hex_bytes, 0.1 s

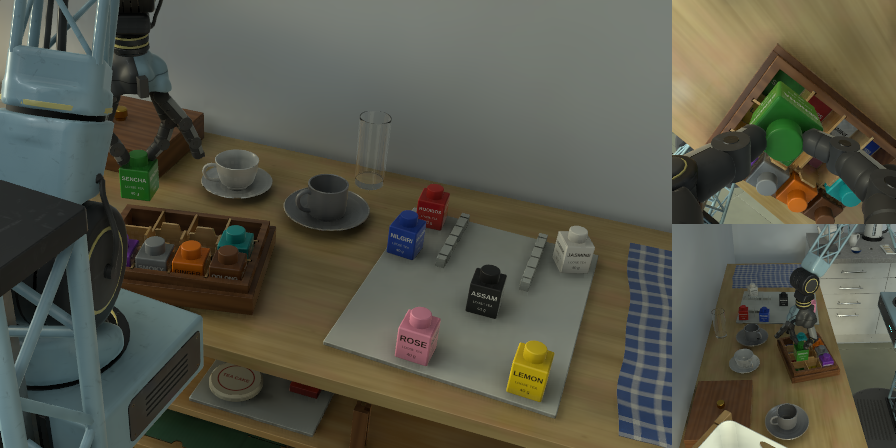R -287 666 1275, 1 100 0, 88 -1 48, 26, tips 0 -25 175, 30 106 172, 0 23 177, -30 95 176. Base. Camera 849, 4 53 85, 100 -7 0

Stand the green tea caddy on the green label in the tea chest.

7FB80383A8108117E4EDE800800800800800800800800800800800800800800800
